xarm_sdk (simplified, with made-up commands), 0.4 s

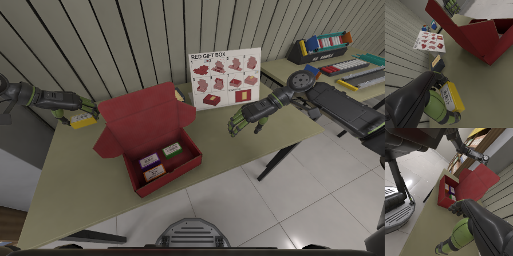R 433 -197 927, -3 14 -99, -22 97 14, 89, tips 15 -5 124, 21 98 125, 4 99 125, -13 99 122, -27 96 107. L 467 417 959, 19 9 -98, -46 89 0, 74, tips 15 -4 124, 21 -92 125, 4 -93 125, -12 -93 121, -27 -89 109. Base. Head 0 49. Camera 99 3 1332, 66 0 -75, 0 -100 0
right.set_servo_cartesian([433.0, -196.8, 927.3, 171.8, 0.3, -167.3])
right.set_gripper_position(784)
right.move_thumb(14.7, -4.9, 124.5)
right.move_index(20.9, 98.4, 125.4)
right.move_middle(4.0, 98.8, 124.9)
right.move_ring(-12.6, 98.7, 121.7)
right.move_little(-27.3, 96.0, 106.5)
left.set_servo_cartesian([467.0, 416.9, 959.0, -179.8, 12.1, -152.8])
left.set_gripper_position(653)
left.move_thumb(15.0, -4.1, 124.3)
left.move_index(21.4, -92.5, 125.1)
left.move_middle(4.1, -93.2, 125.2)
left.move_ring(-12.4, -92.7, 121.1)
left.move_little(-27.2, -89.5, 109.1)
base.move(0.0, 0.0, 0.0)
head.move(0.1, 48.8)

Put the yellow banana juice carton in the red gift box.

right.set_servo_cartesian([433.1, -197.4, 927.2, 171.8, 0.4, -167.3])
right.set_gripper_position(783)
right.move_thumb(14.8, -5.3, 124.4)
right.move_index(20.9, 98.8, 125.4)
right.move_middle(4.0, 98.7, 124.9)
right.move_ring(-12.6, 98.9, 121.7)
right.move_little(-27.8, 97.8, 106.0)
left.set_servo_cartesian([467.6, 416.5, 959.4, -179.9, 12.1, -152.8])
left.set_gripper_position(522)
left.move_thumb(14.4, -16.2, 124.4)
left.move_index(21.2, -85.7, 125.6)
left.move_middle(4.7, -90.4, 125.2)
left.move_ring(-12.0, -89.8, 121.2)
base.move(-64.7, -87.9, 12.4)
head.move(0.2, 48.8)
